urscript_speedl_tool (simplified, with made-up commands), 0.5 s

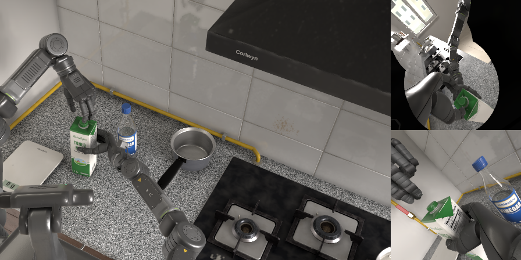R -272 1181 1079, -98 17 12, 12 0 99, 61, tips 15 15 125, 22 92 127, 4 91 126, -12 91 122, -28 104 103. L -275 1051 1080, 0 100 0, -78 0 63, 44, tips 15 -17 124, 24 -76 125, 7 -76 126, -10 -40 66, -22 -39 60. Camera 1330, 6 71 70, 100 -8 0

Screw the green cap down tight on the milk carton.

right: speedl(in_tool([0.000, 0.004, 0.015, 0.18, -0.12, -0.01]), a=5)
right: rq_move(131)
right: set_thumb([0.000, 0.000, 0.000])
right: set_index([0.000, 0.000, 0.000])
right: set_middle([0.000, 0.000, 0.000])
right: set_ring([0.000, 0.000, 0.000])
right: set_little([0.000, 0.000, 0.000])
left: speedl(in_tool([0.016, -0.001, -0.008, -0.02, -0.10, -0.19]), a=5)
left: rq_move(96)
left: set_thumb([0.000, 0.017, 0.000])
left: set_index([0.000, -0.016, 0.000])
left: set_middle([-0.002, -0.016, 0.000])
left: set_ring([0.000, 0.000, 0.000])
left: set_little([0.000, 0.000, 0.000])
